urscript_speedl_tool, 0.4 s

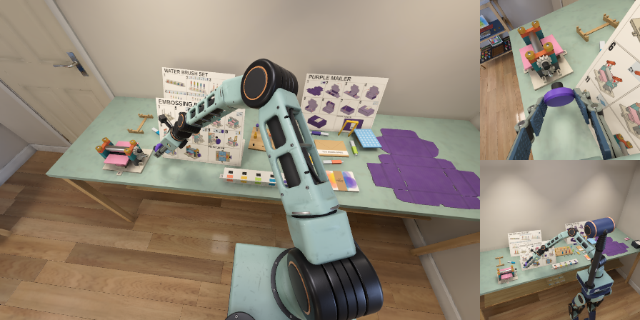R -361 629 537, -66 73 20, 31 2 95, 56. Base. Head 6 53. Camera 754, 0 80 60, 100 0 0

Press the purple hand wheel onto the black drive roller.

speedl(in_tool([0.072, -0.024, 0.111, 0.07, 0.03, -0.52]), a=5)
rq_move(166)
set_base([0.000, 0.000, 0.000])
set_head([0.00, 0.00])
